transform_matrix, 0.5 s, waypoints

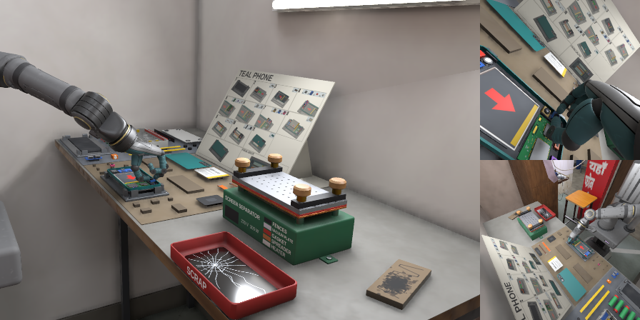R 470 -25 26, 14 -1 -99, 99 -7 14, 2, tips 15 27 90, 15 48 92, 5 37 58. Base. Camera 98 -946 353, 53 80 -26, 84 -54 4
matrix: 0.070 0.987 0.142 0.470 0.998 -0.070 -0.011 -0.025 -0.001 0.142 -0.990 0.026; gripper: 0.002; thumb: 0.015 0.027 0.090; index: 0.015 0.048 0.092; middle: 0.005 0.037 0.058
base: 0.000 0.000 0.000

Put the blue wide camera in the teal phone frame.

matrix: 0.082 0.987 0.142 0.470 0.997 -0.080 -0.014 -0.025 -0.002 0.142 -0.990 0.024; gripper: 0.007; thumb: 0.015 0.025 0.091; index: 0.015 0.052 0.092; middle: 0.005 0.036 0.059
